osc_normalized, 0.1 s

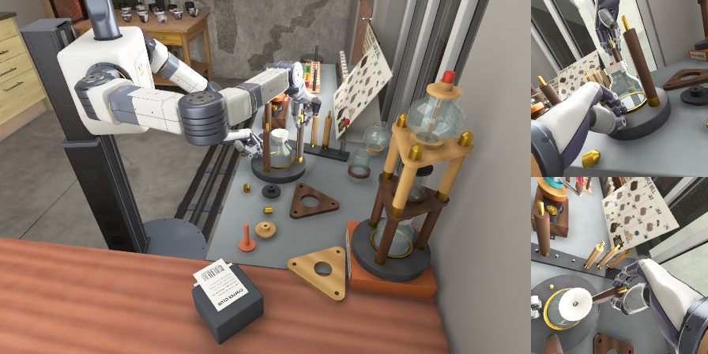R 628 -98 189, 0 -1 -100, 75 66 0, 17, tips 15 31 124, 24 63 125, 6 63 125, -10 41 57, -21 40 52. L 480 -66 47, 59 -22 -77, -81 -13 -58, 3, tips 15 -38 124, 24 -56 126, 6 -56 125, -10 -40 66, -22 -39 60. Base. Camera 425 -1056 710, 7 79 -61, 100 -9 0

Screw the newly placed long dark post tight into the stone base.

[0.003, 0.001, 0.001, -0.004, -0.001, -0.261, 0.94, 0.000, 0.000, 0.000, 0.000, 0.000, 0.000, 0.000, 0.000, 0.000, 0.000, 0.000, 0.000, 0.000, 0.000, 0.000, 0.000, 0.000, 0.000, 0.000, 0.000, 0.000, 0.54, 0.000, 0.000, 0.000, 0.000, 0.000, 0.000, 0.000, 0.000, 0.000, 0.000, 0.000, 0.000, 0.000, 0.000, 0.000, 0.000, 0.000, 0.000]
